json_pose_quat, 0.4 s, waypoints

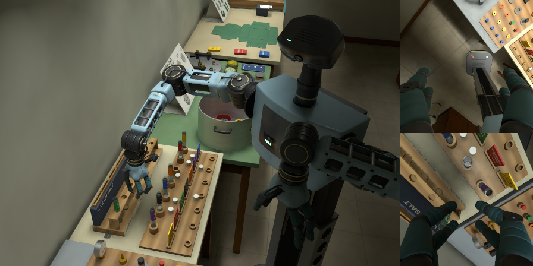R 434 -356 206, 1 0 -100, -9 100 0, 28, tips 19 -22 131, 19 22 131, -19 23 131, -19 -22 131. L 350 216 526, 0 0 -100, 0 -100 0, 112, tips 19 66 131, 19 -66 131, -19 -66 131, -19 66 131. Base. Camera 853 563 1189, -49 -64 -59, -81 59 2
{"right": {"position": [0.434, -0.356, 0.206], "rotation": [0.007, -0.045, 0.999, -0.002], "gripper": 0.028, "thumb": [0.019, -0.022, 0.131], "index": [0.019, 0.022, 0.131], "middle": [-0.019, 0.023, 0.131], "ring": [-0.019, -0.022, 0.131]}, "left": {"position": [0.350, 0.216, 0.526], "rotation": [0.000, -1.000, -0.001, 0.001], "gripper": 0.112, "thumb": [0.019, 0.066, 0.131], "index": [0.019, -0.066, 0.131], "middle": [-0.019, -0.066, 0.131], "ring": [-0.019, 0.066, 0.131]}, "base": [0.000, 0.000, 0.000]}

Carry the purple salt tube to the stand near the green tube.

{"right": {"position": [0.391, -0.305, 0.171], "rotation": [0.003, -0.033, 0.999, 0.001], "middle": [-0.019, 0.022, 0.130]}, "left": {"position": [0.350, 0.217, 0.526], "rotation": [0.000, -1.000, -0.001, 0.000]}}
